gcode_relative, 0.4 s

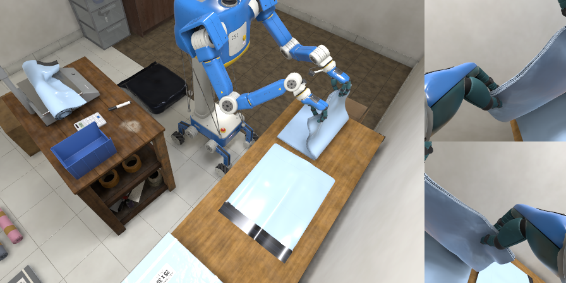R 705 -131 1006, 42 0 -91, 91 -2 42, 4, tips 26 27 126, 21 50 125, 6 43 123. L 709 80 1008, 43 -1 -90, -90 2 -43, 5, tips 6 -28 125, 21 -44 123, 9 -52 127. Base. Camera 805 -1058 1967, -35 44 -83, 77 64 1

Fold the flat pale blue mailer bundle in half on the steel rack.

T1 G91 G1 X60.4 Y-0.5 Z19.1 A-0.1 B1.0 C-0.1 S0.0
T2 G91 G1 X60.5 Y-0.7 Z18.4 A0.0 B1.1 C0.0 S0.0
